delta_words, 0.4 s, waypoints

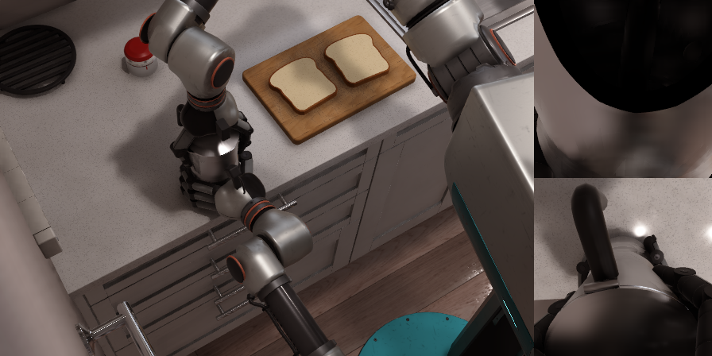R -78 1046 682, 0 100 1, 85 -1 53, 74, tips 0 -47 144, 23 36 146, 0 45 146, -23 41 146. L -95 1126 703, -61 18 77, 78 -1 62, 68, tips 0 46 144, 23 -30 145, 0 -40 146, -23 -46 147. Base. Camera 1162, 1 86 51, 100 -2 0

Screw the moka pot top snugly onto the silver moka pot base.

R left 1 away 1 tipaway 0 close 14t500503500i500499500m500498500r500498500 L right 1 down 1 away 1 cw 2 tipleft 1 close 11t500497500i500501500m500502500r500500500 B500500500
